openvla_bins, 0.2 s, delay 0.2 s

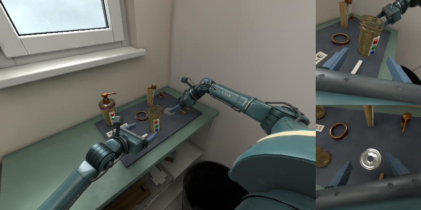R 91 3 748, -66 44 61, 33 -55 76, 83. L -58 105 560, 49 -19 85, 85 31 -42, 95. Base. Head -31 36. Camera 500, 0 -81 -59

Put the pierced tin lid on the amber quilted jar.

121 131 134 128 128 128 186 128 128 128 128 128 128 220 128 128 128 128 128
